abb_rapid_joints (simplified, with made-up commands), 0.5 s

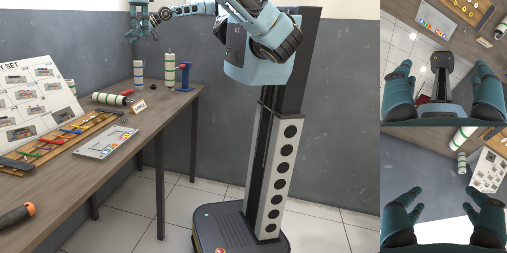R joints 39 120 -46 112 -72 23 92, 495 -520 1127, 83 -2 -55, 3 100 -1, 80, tips 19 -48 131, 19 48 131, -19 47 131, -19 -48 131. L joints 129 5 -103 67 -50 97 -29, 453 -21 1194, 0 0 -100, 0 -100 0, 112, tips 19 66 131, 19 -66 131, -19 -66 131, -19 66 131. Torso joints 700. Base. Camera 478 933 1260, -20 -89 -40, -98 20 3
T_ROB_R: MoveAbsJ [39.3,120.3,-45.8,112.0,-71.7,23.0,92.3], v10, fine, tool0;
T_ROB_R: g_MoveTo 80.1;
T_ROB_R: Set_thumb [18.6,-48.2,130.9];
T_ROB_R: Set_index [18.6,48.1,131.0];
T_ROB_R: Set_middle [-18.6,47.3,131.5];
T_ROB_R: Set_ring [-18.6,-48.0,130.9];
T_ROB_L: MoveAbsJ [129.5,4.7,-103.1,67.4,-50.4,97.4,-29.3], v10, fine, tool0;
T_ROB_L: g_MoveTo 111.7;
T_ROB_L: Set_thumb [18.6,66.1,131.0];
T_ROB_L: Set_index [18.6,-66.1,131.0];
T_ROB_L: Set_middle [-18.6,-66.1,131.0];
T_ROB_L: Set_ring [-18.6,66.1,131.0];
Set_torso [700.4];
Set_base [0.0,0.0,0.0];

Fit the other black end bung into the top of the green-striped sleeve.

T_ROB_R: MoveAbsJ [41.1,117.9,-55.6,98.6,-60.7,41.1,72.9], v300, fine, tool0;
T_ROB_R: g_MoveTo 79.8;
T_ROB_R: Set_thumb [18.6,-48.8,131.7];
T_ROB_R: Set_index [18.6,47.9,131.7];
T_ROB_R: Set_middle [-18.6,47.7,131.4];
T_ROB_R: Set_ring [-18.6,-48.0,131.5];
